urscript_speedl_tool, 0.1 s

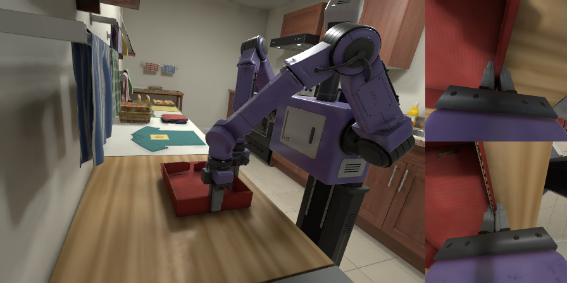R 110 370 737, 0 100 1, 93 -1 35, 6. L 45 368 562, 0 100 0, 35 0 -93, 13. Base. Camera 393, 3 30 95, 99 -11 0

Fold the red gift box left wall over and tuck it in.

speedl(in_tool([0.000, -0.001, 0.000, -0.06, 0.02, 0.00]), a=5) # right
rq_move(211) # right
speedl(in_tool([0.000, 0.000, 0.000, 0.00, 0.00, 0.00]), a=5) # left
rq_move(237) # left
set_base([0.000, 0.000, 0.00])
